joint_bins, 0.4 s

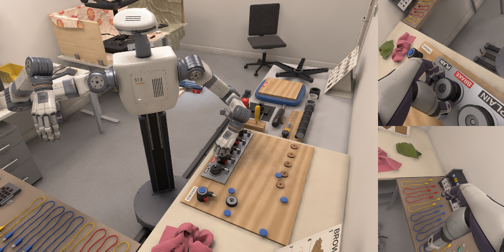R joints 26 86 18 130 91 -98 39, 380 -364 416, 0 0 -100, 100 0 0, 96, tips 15 -12 123, 21 106 124, 4 106 125, -13 107 122, -28 104 102. L joints -23 41 17 128 73 -81 -48, 330 291 69, 0 0 -100, -45 89 0, 50, tips 15 -15 125, 24 -81 125, 6 -80 125, -10 -43 56, -22 -42 51. Torso joints 729. Base. Camera 1268 -71 959, -80 17 -58, 25 97 -5

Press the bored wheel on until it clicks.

128 128 128 128 128 128 128 255 128 128 128 128 128 128 128 128 128 128 128 128 128 128 128 129 130 131 131 131 125 132 149 128 129 128 128 129 128 128 128 128 128 129 132 128 129 131 128 128 128 128
